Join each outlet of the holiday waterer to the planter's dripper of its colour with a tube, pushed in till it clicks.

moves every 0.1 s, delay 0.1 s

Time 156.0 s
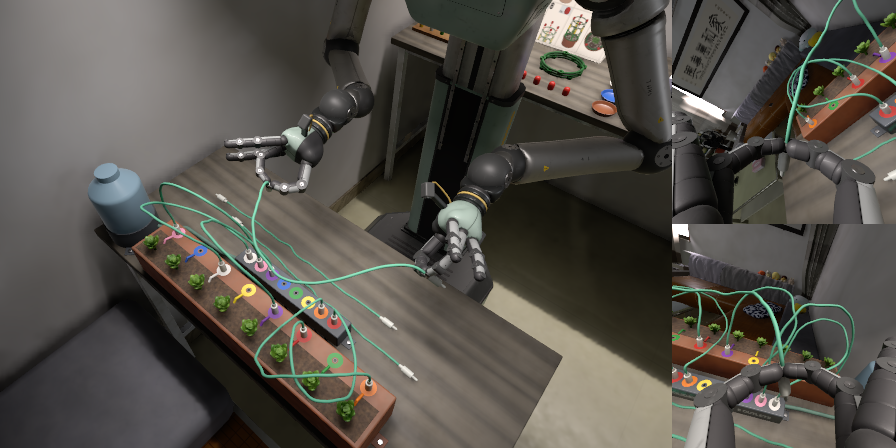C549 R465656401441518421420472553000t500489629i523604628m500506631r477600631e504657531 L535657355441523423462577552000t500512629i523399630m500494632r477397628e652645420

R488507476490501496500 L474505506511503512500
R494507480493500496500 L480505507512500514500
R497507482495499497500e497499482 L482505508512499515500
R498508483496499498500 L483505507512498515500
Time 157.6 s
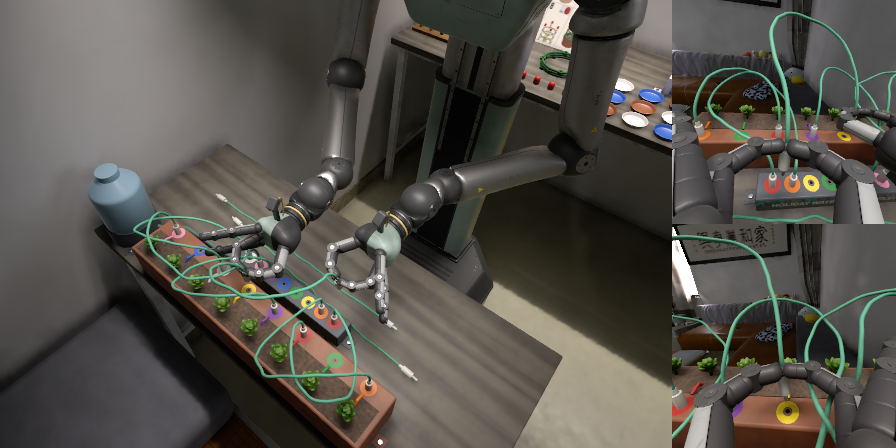C549 R459678368444504417417499556000t500489629i523604628m500506631r477600631e508655501 L502676363430518431430500571000t500512629i523399630m500494632r477397628e626657434

R501501502
hold
hold
hold
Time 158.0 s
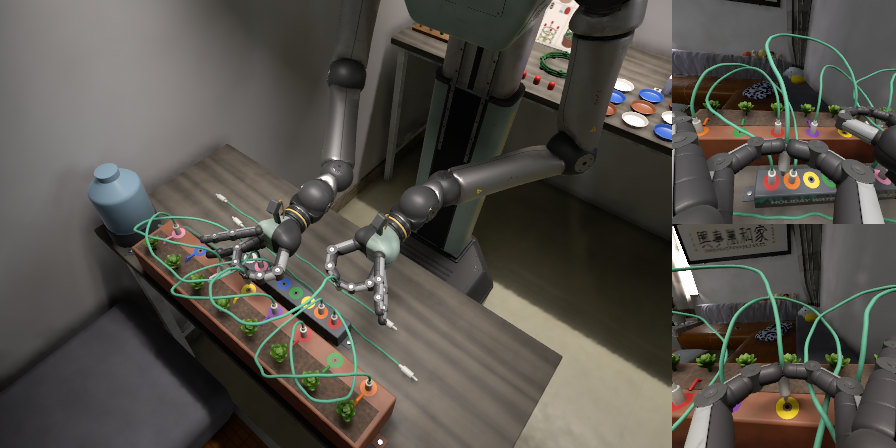C549 R459679369444505417417499556000t500489629i523604628m500506631r477600631e508655501 L503677363430518431430500571000t500512629i523399630m500494632r477397628e626657434

hold
hold
hold
hold
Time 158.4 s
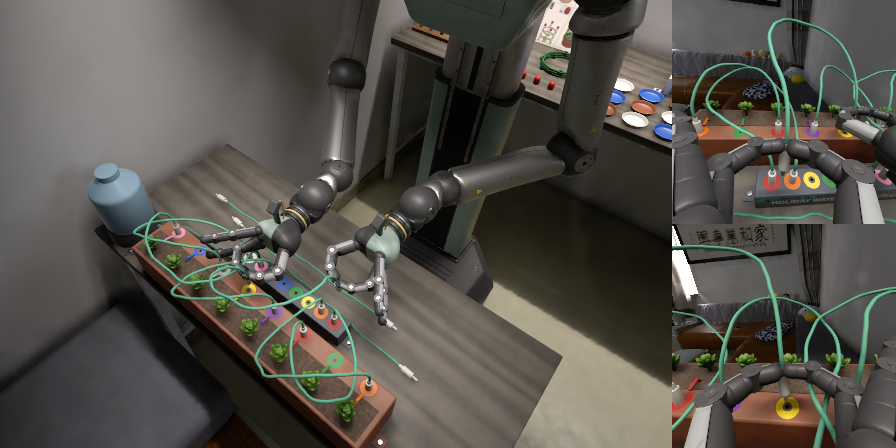C549 R459679369444505417417499556000t500489629i523604628m500506631r477600631e508655501 L503677363430518431430500571000t500512629i523399630m500494632r477397628e626657434

R500503501500501499500 L500499501
R499507501501502498500
R499508501
R500506501e498498495
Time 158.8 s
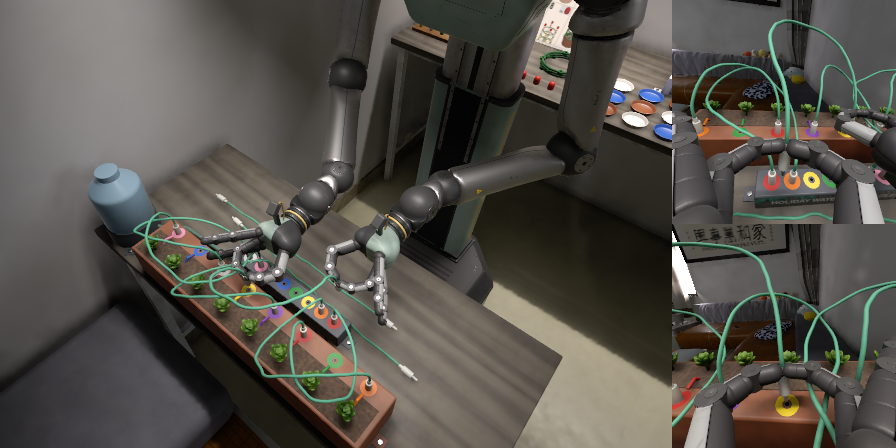C549 R458681369443506418418500557000t500489629i523604628m500506631r477600631e509655500 L503677363430518431430500571000t500512629i523399630m500494632r477397628e626657434

R500506500
R499506499
R499505499
R500504501
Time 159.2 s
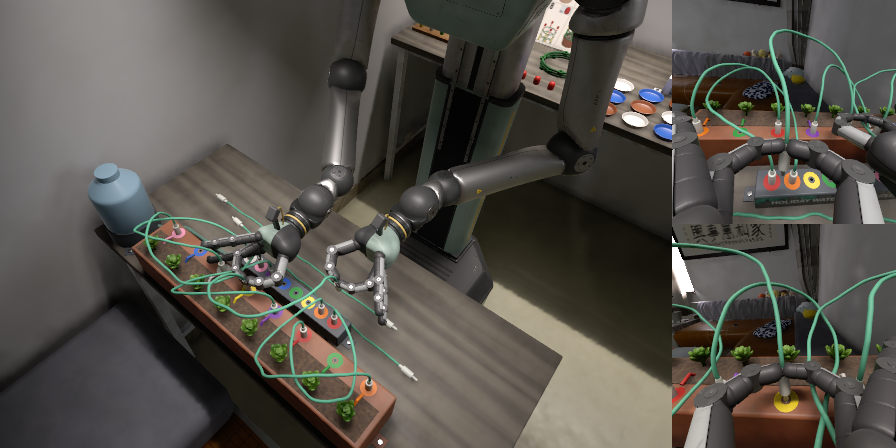C549 R458683368443507418418500557000t500489629i523604628m500506631r477601631e508654498 L503677363430518431430500571000t500512629i523399630m500494632r477397628e626657434

R502504504r500507493
R502504506
R502503506r500506494
Rr500503497
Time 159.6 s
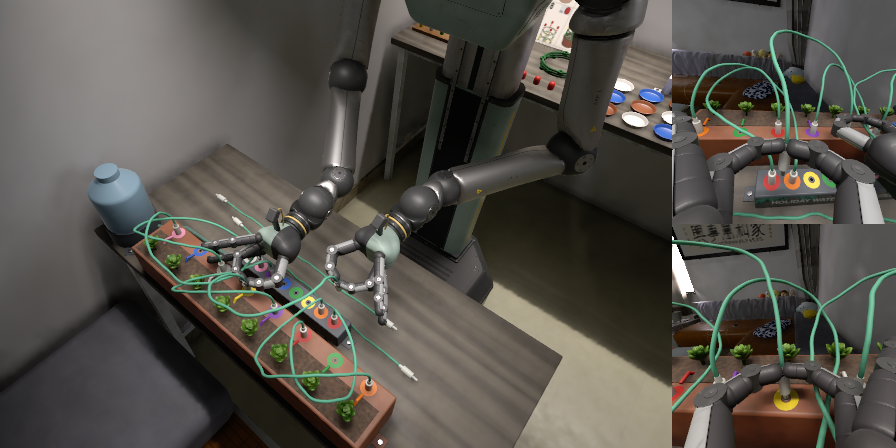C549 R458684368443507418418500557000t500489629i523604628m500506631r477605627e508654499 L503677363430518431430500571000t500512629i523399630m500494632r477397628e626657434

Rr500499500
Rr500498501
hold
hold
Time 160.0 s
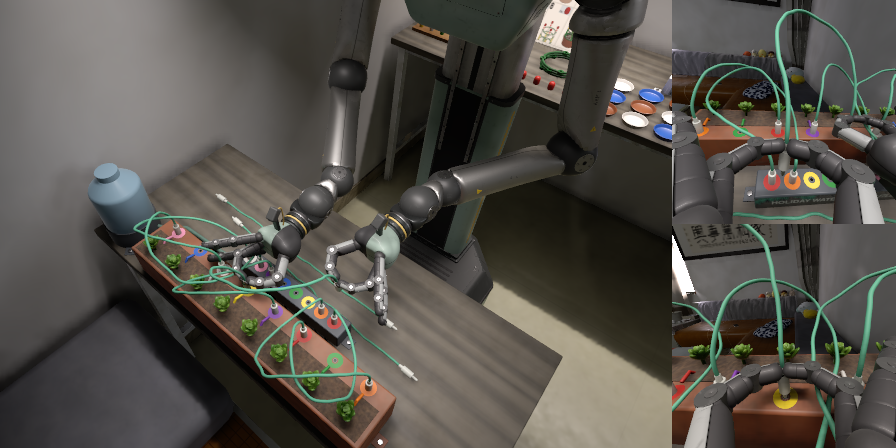C549 R458683368443507418418500557000t500489629i523604628m500506631r477602630e508654499 L503677363430518431430500571000t500512629i523399630m500494632r477397628e626657434

hold
hold
R502509506503501497500
R503515508506501495500
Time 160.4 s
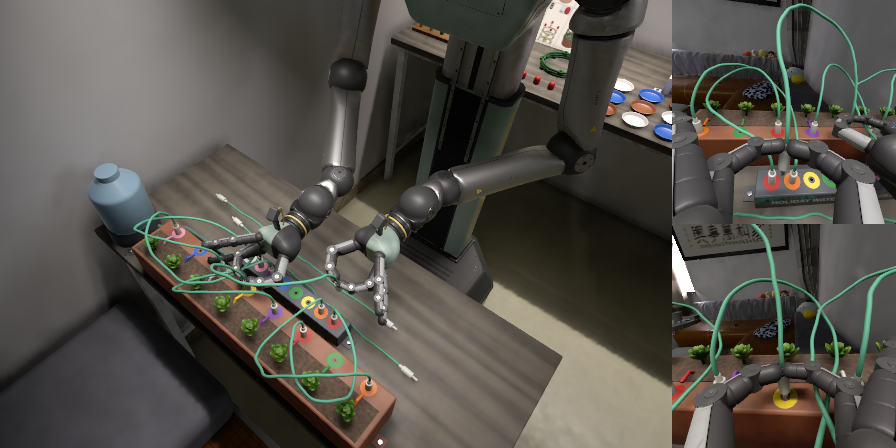C549 R458684369443507418418500557000t500489629i523604628m500506631r477600632e508654499 L503677363430518431430500571000t500512629i523399630m500494632r477397628e626657434

R503518509507500494500
R502522509506500495500r500506495
R501520508504500497500
R502520508r500507493
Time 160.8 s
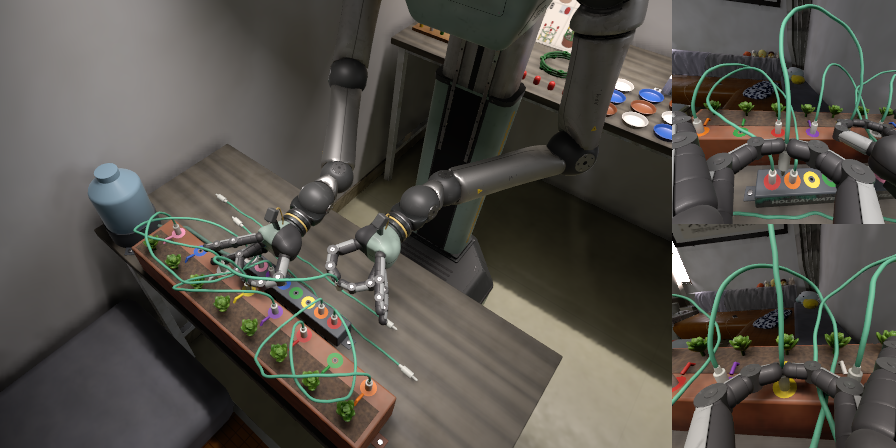C549 R459686369444516419418501557000t500489629i523604628m500506631r477600631e508654500 L503677364430518431430500571000t500512629i523399630m500494632r477397628e625657434

Rr500506494
R502518508503501499500
R502512507r500505495
R502506506
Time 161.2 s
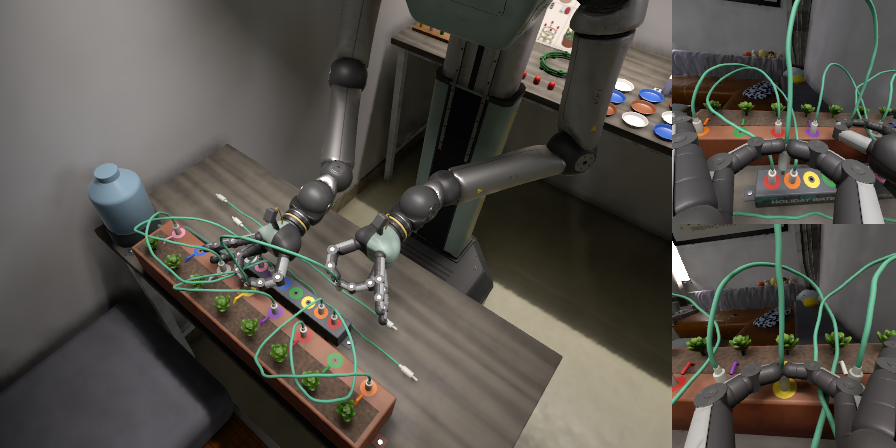C549 R459686369444517419418501557000t500489629i523604628m500506631r477604628e508654500 L503677363430518431430500571000t500512629i523399630m500494632r477397628e625657434

R502505506
hold
hold
hold
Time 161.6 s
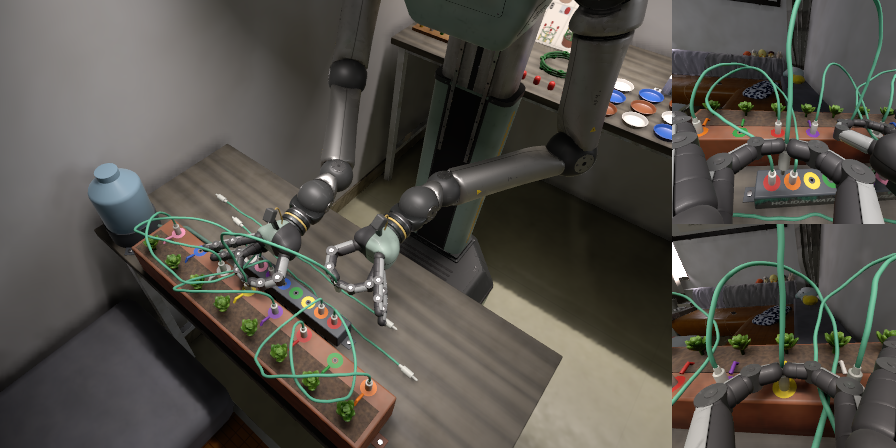C549 R459686369444518419418501557000t500489629i523604628m500506631r477606626e508655501 L502677363430518431430500571000t500512629i523399630m500494632r477397628e625657434

hold
hold
hold
hold
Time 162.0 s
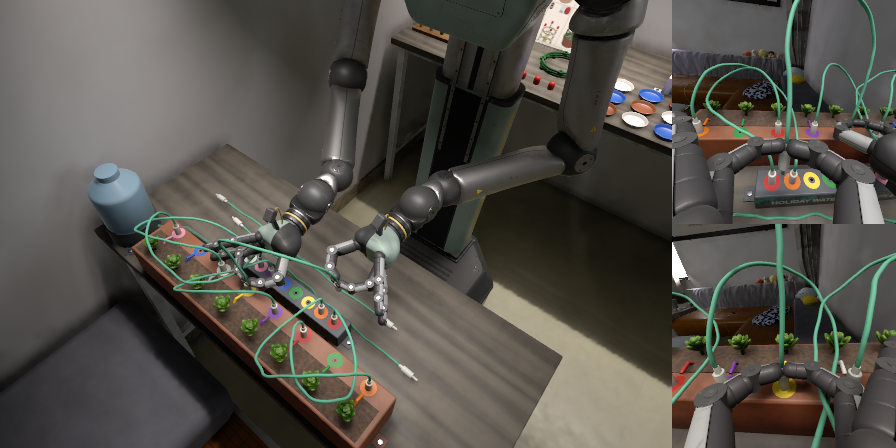C549 R459686369444518419418501557000t500489629i523604628m500506631r477606626e508655501 L503677363430518431430500571000t500512629i523399630m500494632r477397628e626657434

hold
R502504505t500501500i500499501m500502499r500497503
Rt500497500m500507499r500496504
R502503504t500493500m500512499r500495504 L499499501499500501500
R501502503t500491499m500512499 L498499502499499501500
R501501503t500491499m500506500r500498501 L497500502
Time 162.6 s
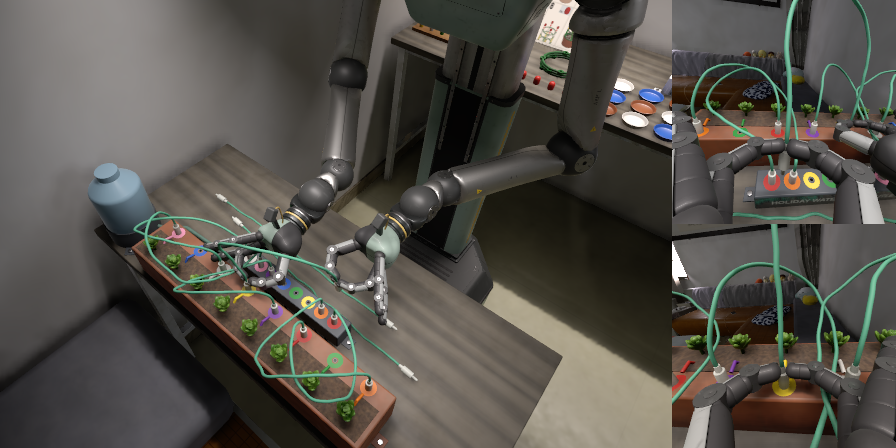C549 R459686370444518420418500558010t500486629i523603629m500514630r477601630e509655501 L502677363430517431430500571000t500512629i523399630m500494632r477397628e625657435

R502499503m500501500 L497499502
R504496505t500499500r500498501 L497499502499499501500
R506492508t500502500r500501499e498502508 L496499503
R508486511r500501499 L496500504499498501500
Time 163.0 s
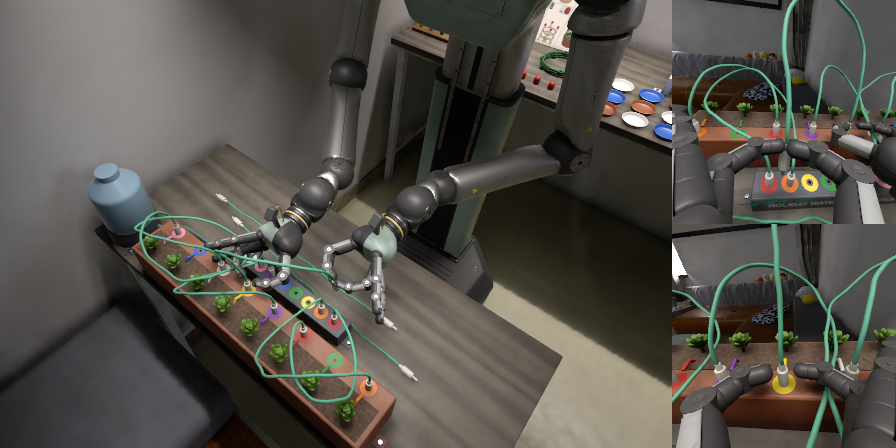C549 R460685371444519420418500557020t500479628i523603629m500517630r477599632e508655504 L501677364431516430429500570000t500512629i523399630m500494632r477397628e623658436

R509478512r500501500 L495501503
R509470513500500500500r500501500 L494501503499499501500
R510466515502500501500r500501499 L494501503498498501500
R510470516506499502500r500502499 L494503504498498501500
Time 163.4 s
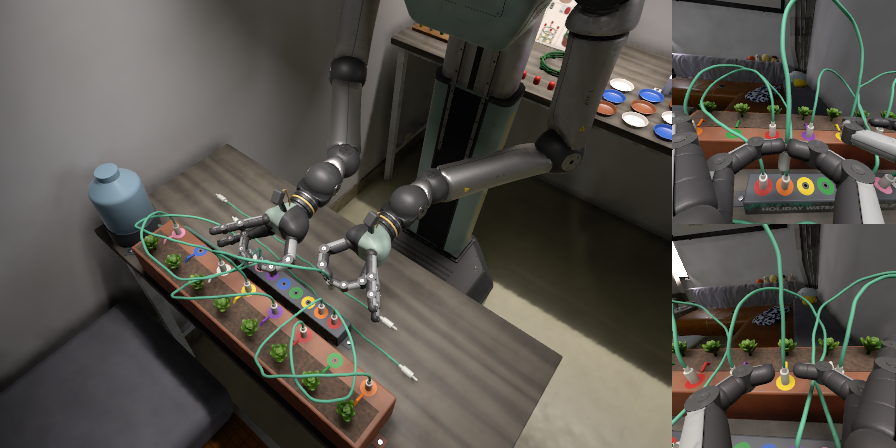C549 R463677375444519420418500557017t500482628i523603629m500517630r477601630e509657509 L499678365432515428427500569000t500512629i523399630m500494632r477397628e620658437

R509478516510499502500 L494503505499498501500
R506485515514498504500e492499507 L494503504499498501500e489500501
R504493514517498505500e489498502 L493503504499498501500
R502497513518498505500 L493504503498498502500
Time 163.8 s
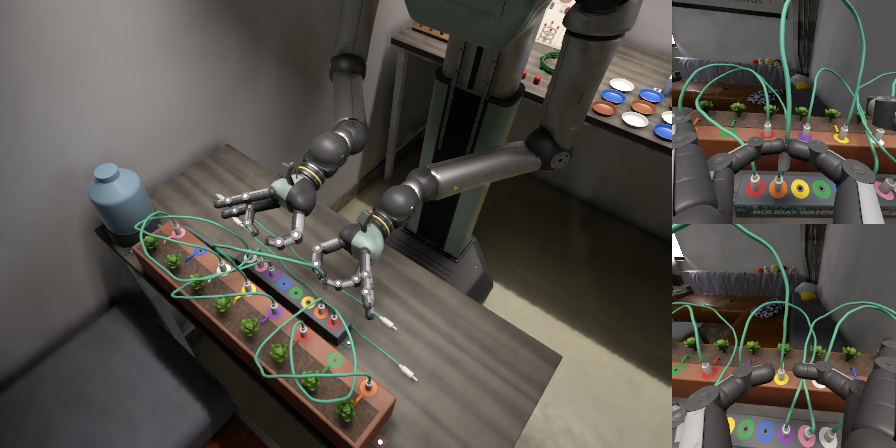C549 R466667383444530423417486554017t500482629i523603629m500517630r477603629e506657515 L496679366434512426425501566000t500512629i523399630m500494632r477397628e614659439

R503497512519498504500 L493504503498498502500
R503497513519497505500 L493504504
R503498514519497505500 L494505504499498501500
R501502515519496504500 L494505504498498501500
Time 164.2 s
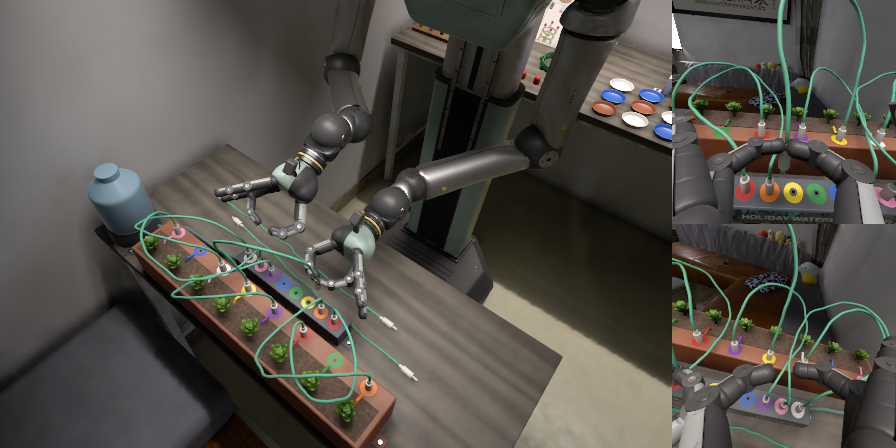C549 R467666388445545430417469546017t500482629i523603629m500517630r477603629e504656513 L493681367436509424424500565000t500512629i523399630m500494632r477397628e610659441

R499506516518495503500 L494505504498498501500
R496511518518493502500 L495505503499499501500
R495515519517492500500 L496505502499499501500
R494517519517492500500 L497504502499499501500
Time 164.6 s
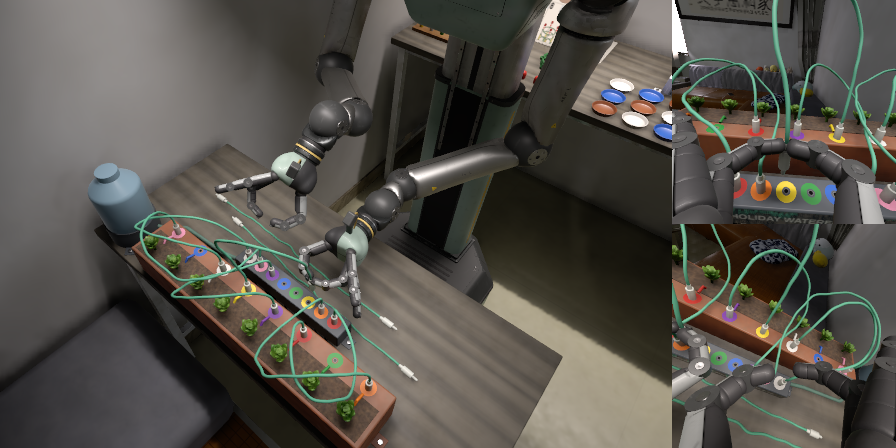C549 R466671396448562441415453525017t500482629i523603629m500517630r477603629e498655513 L490684368438506422422501563000t500512629i523399630m500494632r477397628e604658443

R494517520517491500500 L497505502499499501500
R494517520518491500500 L498505502
R494518520517491500500 L498504502500499501500
R493518520517490500500 L499504501
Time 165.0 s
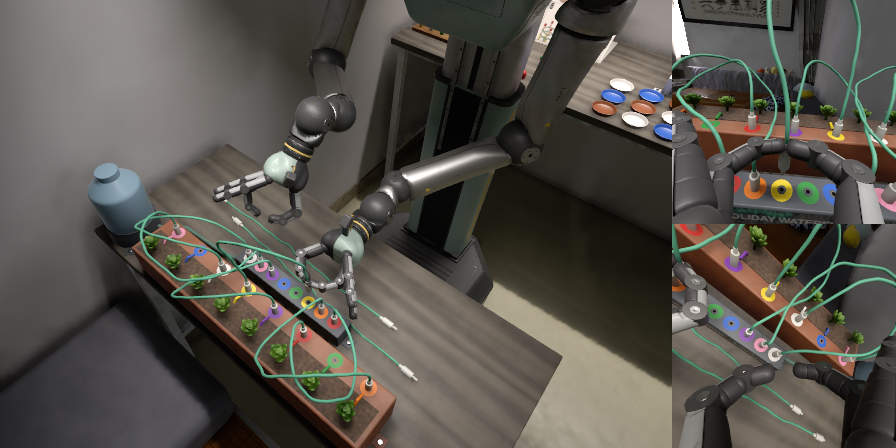C549 R464678403454574451414449504017t500482629i523603629m500517630r477603629e495654515 L489686369438504421421500562000t500512629i523399630m500494632r477397628e602658444

R492517521516490499500 L500503501
R489516523515489498500 L500503501
R488515525513487498500 L500502501
R485515528512486497500 L501502500
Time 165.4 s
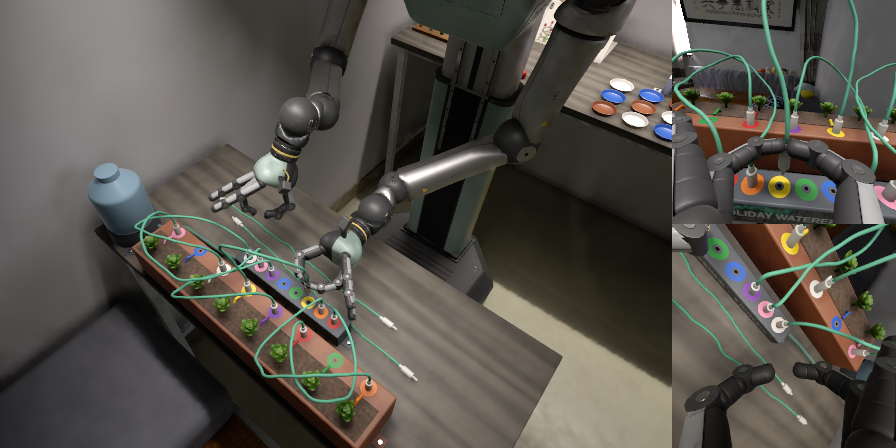C549 R459687414463586465415454475017t500482629i523603629m500517630r477603629e501656519 L488688369439504421421500561000t500512629i523399630m500494632r477397628e600658445

R483514530512485497500 L501502500
R483515531512485496500
R483515530512485496500 L501501501
R485516526511485496500 L501501501
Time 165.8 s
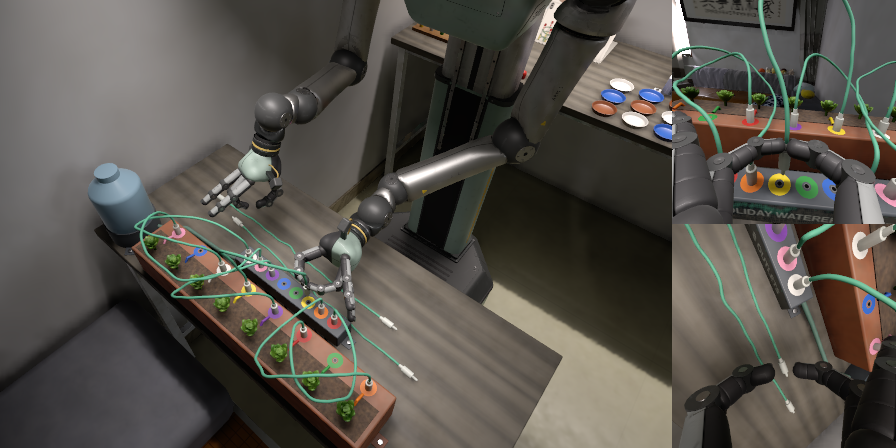C549 R452694427476593474421465449017t500482629i523603629m500517630r477603629e512658517 L488689369439504421421500561000t500512629i523399630m500494632r477397628e599658445

R488516520510485497500 L501501500
R493516513509486497500
R497514507507487497500 L501500500
R499510503505491498500
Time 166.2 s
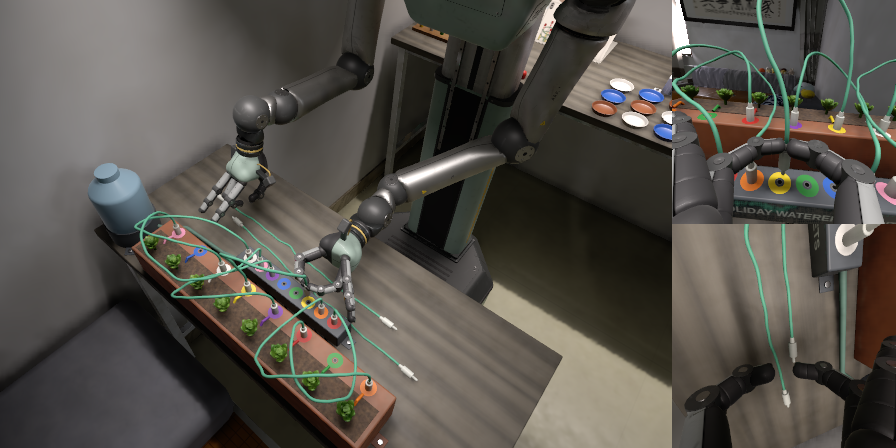C549 R448701435486597483434478428017t500482629i523603629m500517630r477603629e513658513 L488689369439504421421500561000t500512629i523399630m500494632r477397628e599658445

R500506501503495499500
R501502500501497500500
R501500500
hold
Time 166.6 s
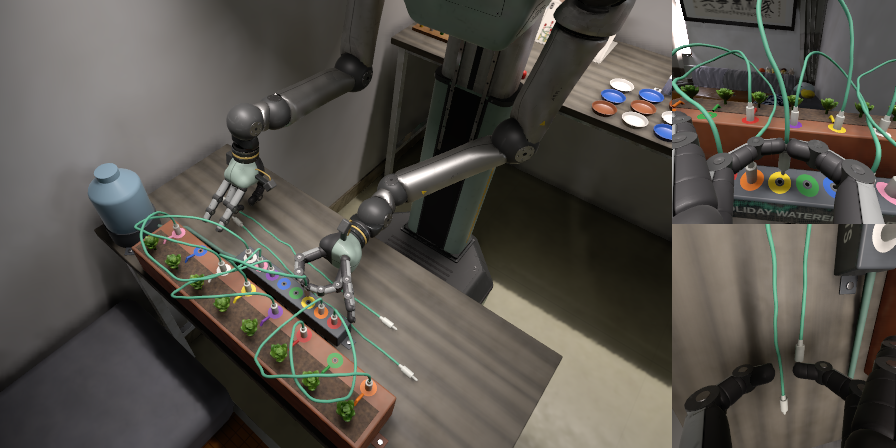C549 R448704435489598485440481422017t500482629i523603629m500517630r477603629e513658512 L488690369439504421421500561000t500512629i523399630m500494632r477397628e599658445

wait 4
R502499500
hold
hold
hold
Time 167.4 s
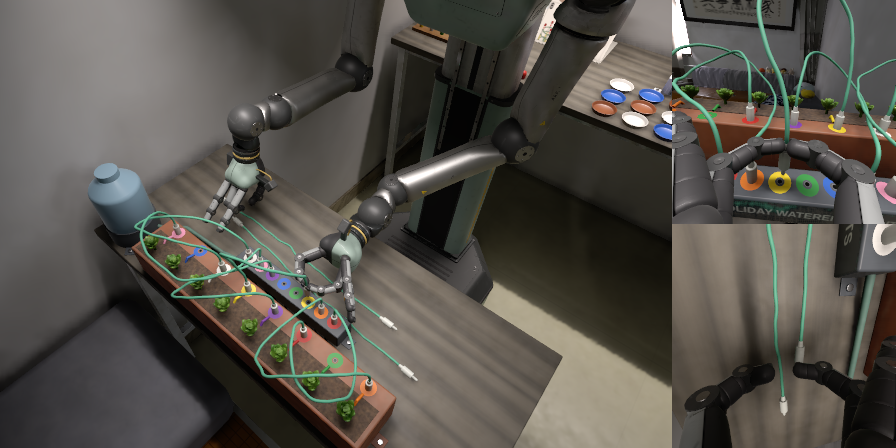C549 R448704435489598485440481423017t500482629i523603629m500517630r477603629e513658512 L488690369439504421421500561000t500512629i523399630m500494632r477397628e599658445

L502504500499500500500
L503509499498501500500
L502508499
L501506499500500500500
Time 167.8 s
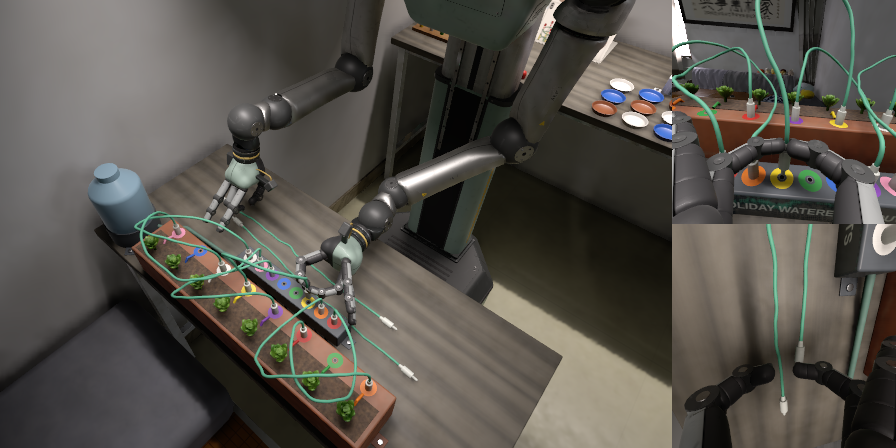C549 R448704435489598485440481423017t500482629i523603629m500517630r477603629e513658512 L488693369438503421421501562000t500512629i523399630m500494632r477397628e599658444

L499505499
L499505498
L500505498
L500504499
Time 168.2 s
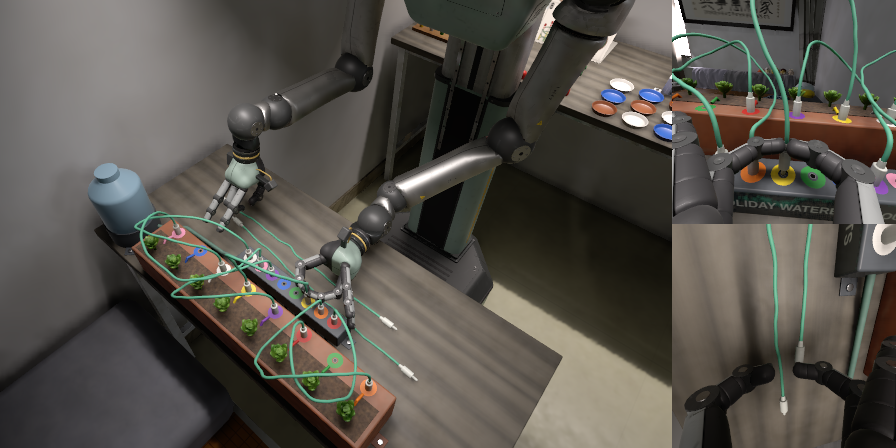C549 R448704435489598485440481423017t500482629i523603629m500517630r477603629e513658512 L488695368439503421421501561000t500512629i523399630m500494632r477397628e596657444

L502504501
L503504502
hold
hold
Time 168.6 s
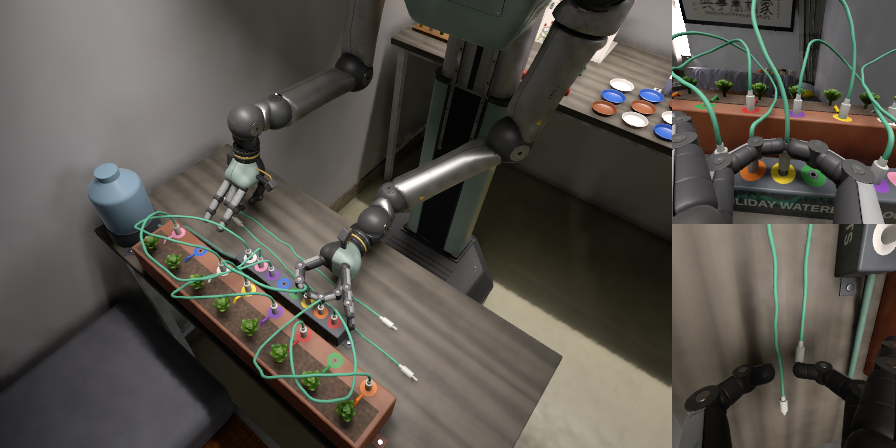C549 R448704435488598485440481423017t500482629i523603629m500517630r477603629e513658512 L488695368439502421421501561000t500512629i523399630m500494632r477397628e596657444

hold
hold
L504508503504500496500
L505514504507500493500
L506518504508500493500
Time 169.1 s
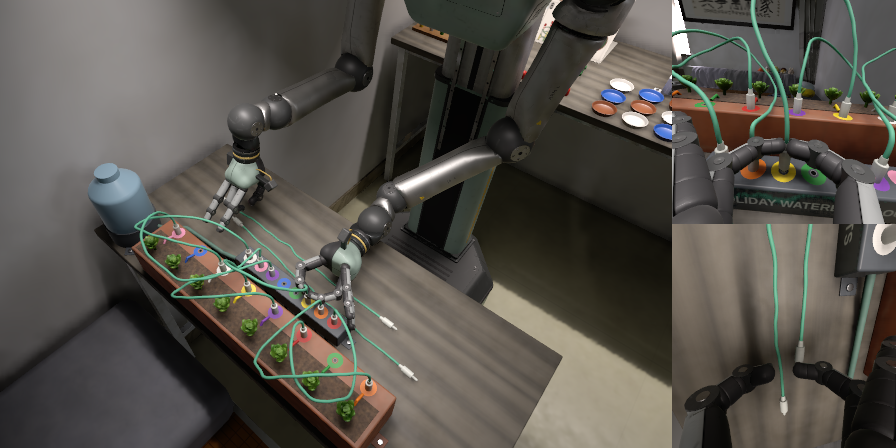C549 R448704435489598485440481423017t500482629i523603629m500517630r477603629e513658512 L488696368439507421421501561001t500512629i523399630m500494632r477397628e597657445

L507522503507500494500
R500499499 L506519503
hold
L506520503
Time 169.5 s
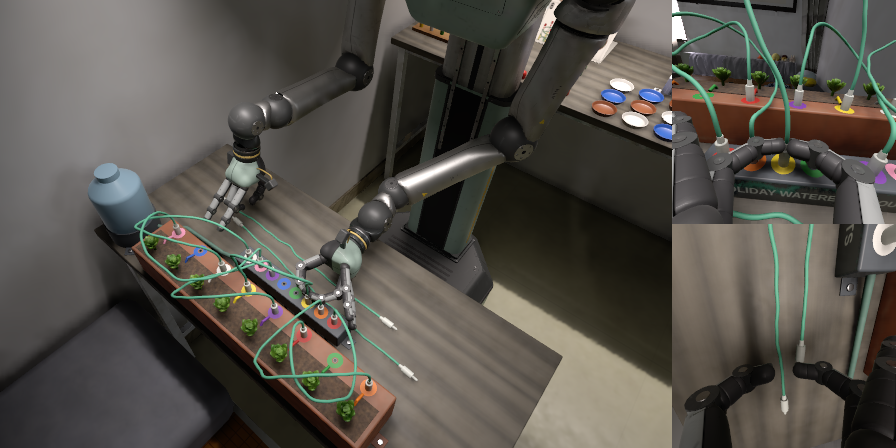C549 R448704435488598485440481423017t500482629i523603629m500517630r477603629e512657512 L488697369439513422421500561001t500512629i523399630m500494632r477397628e598657445

L506518503e503501498
L505512502
L504506501
L504505501
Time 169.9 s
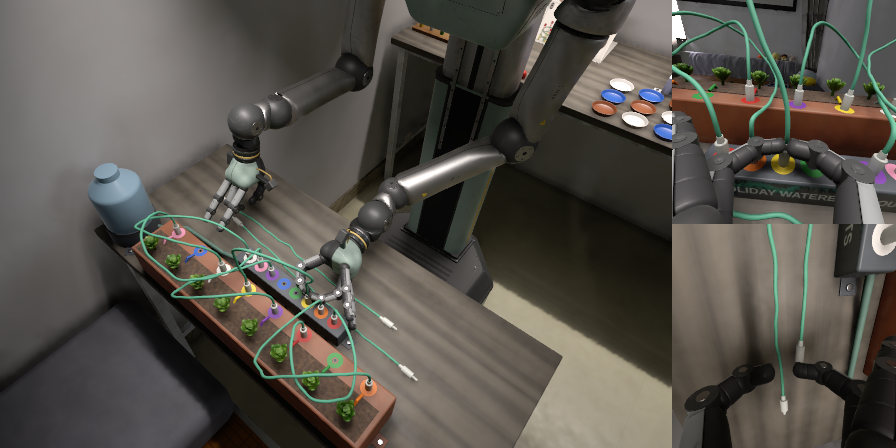C549 R448704435488598485440481423017t500482629i523603629m500517630r477603629e512658512 L488697369439514422421500561001t500512629i523399630m500494632r477397628e599658444

hold
L504505502
hold
hold
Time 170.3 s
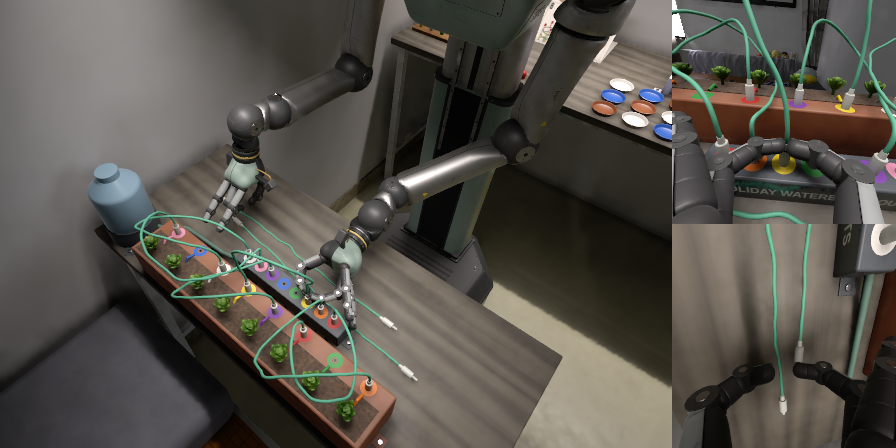C549 R448704435489598485440481423017t500482629i523603629m500517630r477603629e513658512 L488697369439515422421501561001t500512630i523399630m500494632r477397628e599658444

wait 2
L503504502t500498499i500497497m500497499r500501501
L502503502t500502499m500493498
L501501501t500506499m500488498
L501500501t500508499m500489499
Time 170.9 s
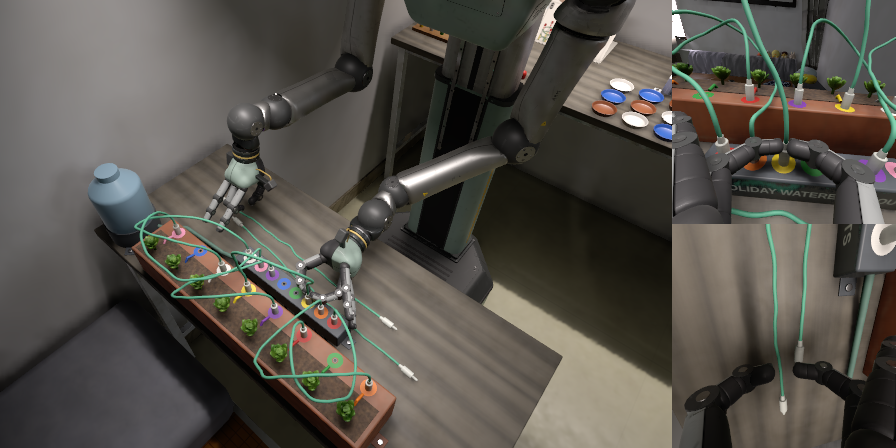C549 R448704435488598485440481423017t500482629i523603629m500517630r477603629e513658512 L488697369440516422421501561007t500513629i523399631m500489630r477397629e599658444

L502499502t500508500m500494501
L502497504t500505500m500499501
R501499501 L505495506t500501501
L508493508
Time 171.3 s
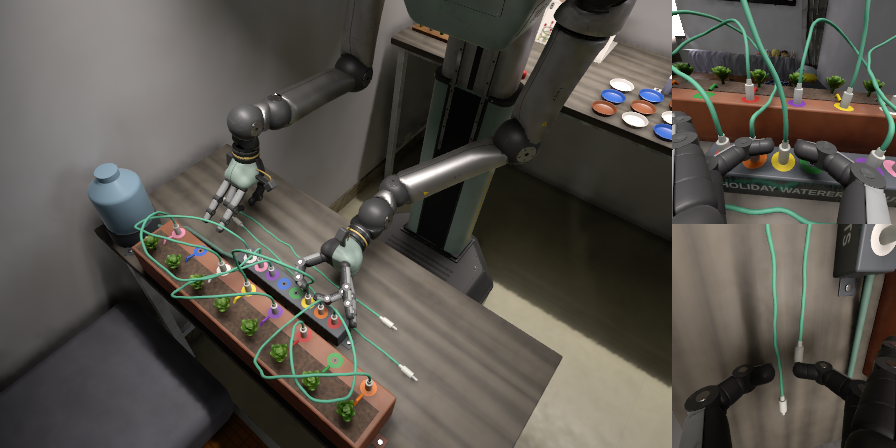C549 R448704435489598485440481423017t500482629i523603629m500517630r477603629e513658512 L489696370440516422421501561019t500520628i523399631m500483631r477398629e601658445

L511489510500500499500t500498501
L512484511500501497500
L514482509501502493500t500499500
L515482505501503489500
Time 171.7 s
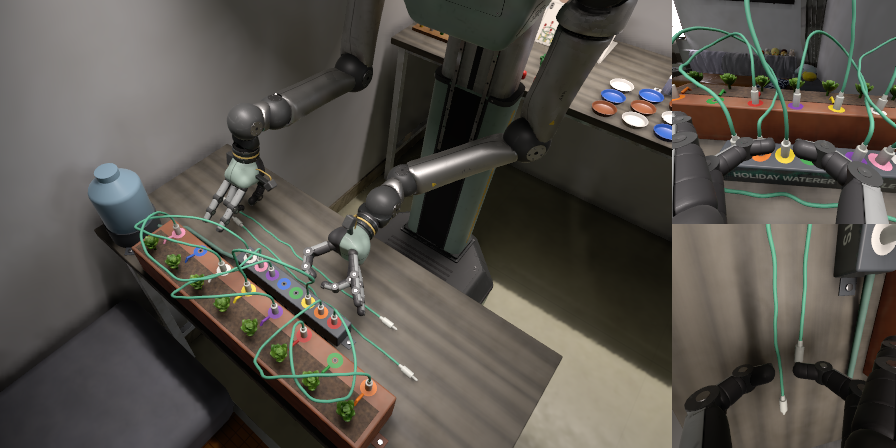C549 R448704435489598485440481423017t500482629i523603629m500517630r477603629e513658512 L494691374439520423422505563017t500518629i523399631m500483631r477398629e609659447

L517483503501504485500e521500491
L517485502502504483500e518499489
L518485501502504481500
R500500501 L518485500502505481500
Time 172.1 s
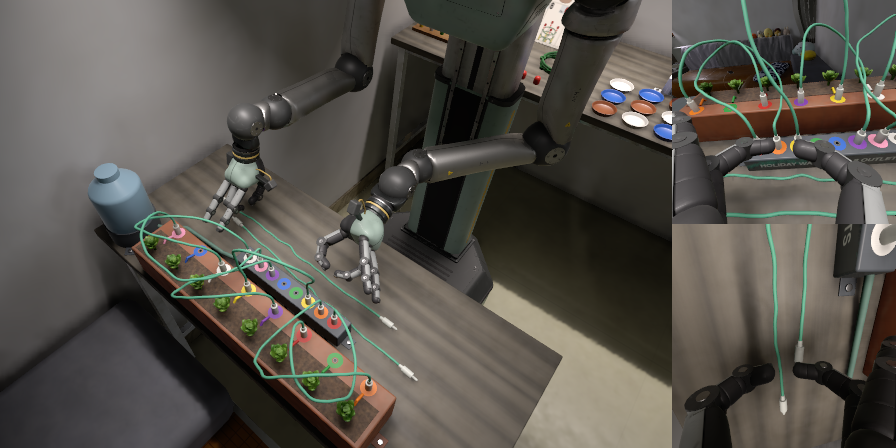C549 R448704435489598485440481423017t500482629i523603629m500517630r477603629e513658512 L501684375442537427429522567017t500518629i523399631m500483631r477398629e617659443

L517485501502505482500
L518486500502504481500
L518490499502506481500
L518494497502507482500
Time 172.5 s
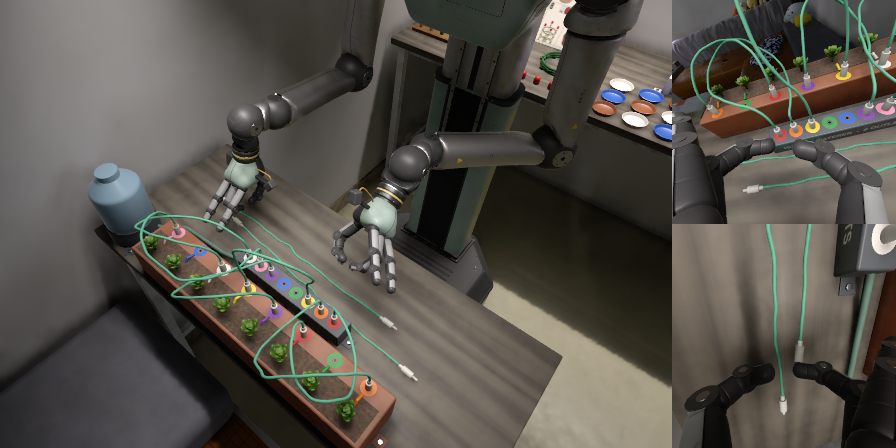C549 R448704435489598485440481423017t500482629i523603629m500517630r477603629e513658512 L509679376449555433444537574017t500518629i523399631m500483631r477398629e619658440

L520499494502508483500
L520503493502510484500e511496479
L520504493502511484500
L520504492502510484500
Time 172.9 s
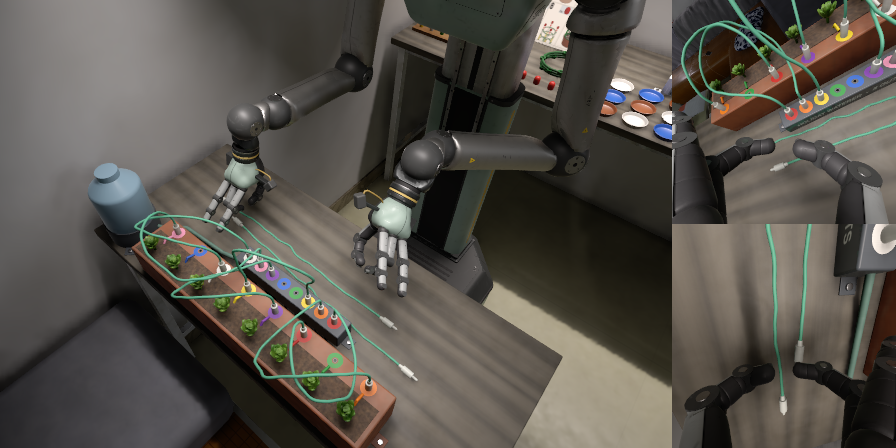C549 R448704435489598485440481423017t500482629i523603629m500517630r477603629e513658512 L517681373456569442466547582017t500518629i523399631m500483631r477398629e623657431

L520504493502510484500
L520505493502511483500
L520505494502511483500
L521505494502510484500
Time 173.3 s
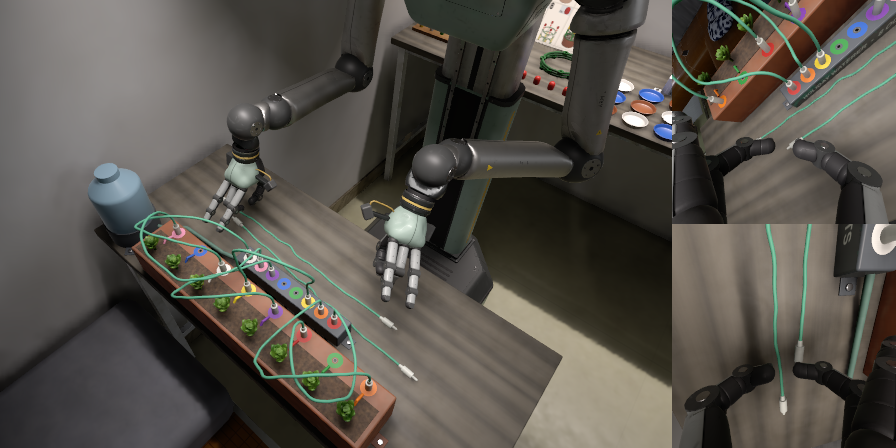C549 R448704435488598485440481423017t500482629i523603629m500517630r477603629e513658512 L526683370466580451491549587017t500518629i523399631m500483631r477398629e626655427

L522507494502511486500
L525510496503513487500
L529513499504514488500
L530515501505515490500
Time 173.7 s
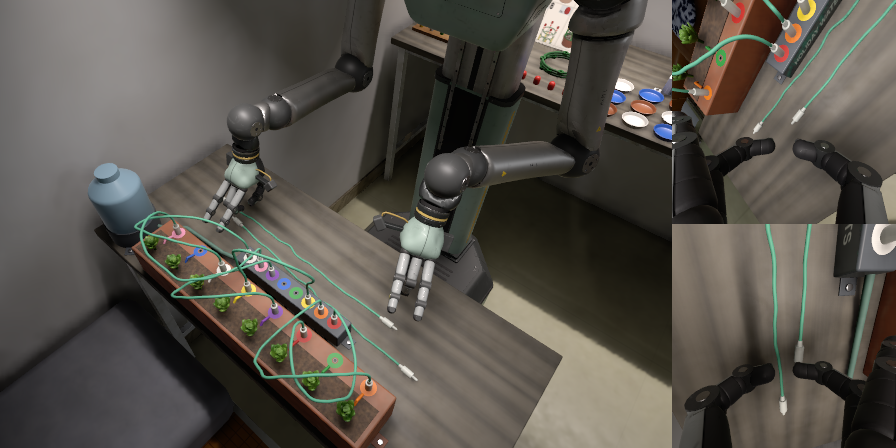C549 R448704435488598485440481423017t500482629i523603629m500517630r477603629e513658512 L537687368474588460517544588017t500518629i523399631m500483631r477398629e625658437

R500499501 L532517501506515490500
L532518501506515490500
L531518500505516490500
L525518501505516490500
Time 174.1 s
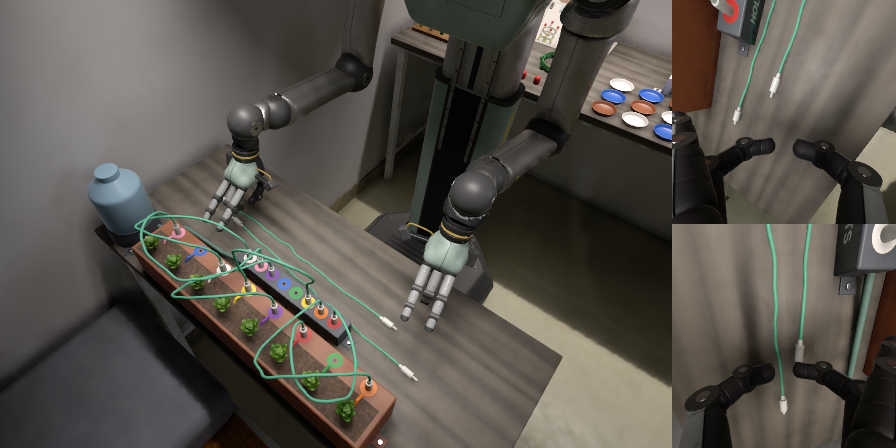C549 R447704435488598485440481423017t500482629i523603629m500517630r477603629e513658512 L550695369480595475544532584017t500518629i523399631m500483631r477398629e617659453

L517517501506515491500
L509517501506513491500
L503513501505510493500
L501508500503506495500
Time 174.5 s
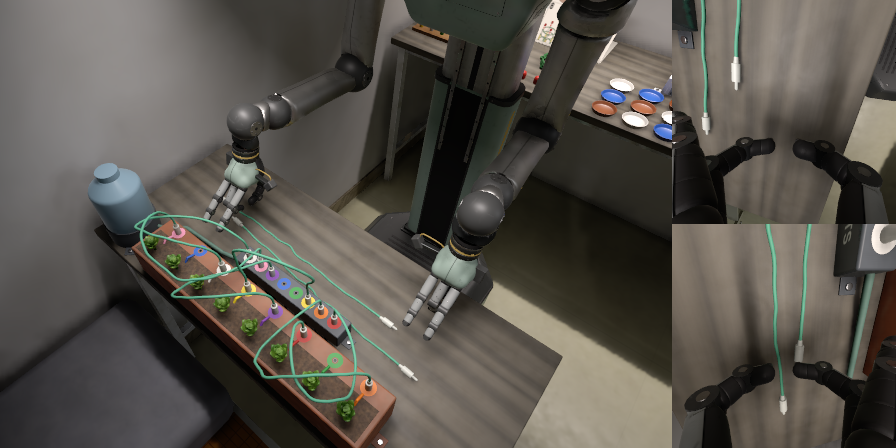C549 R447704435488598485440481423017t500482629i523603629m500517630r477603629e513658512 L555703369488598486563518576017t500518629i523399631m500483631r477398629e613659451

L500503500502503498500
L501500501
hold
hold
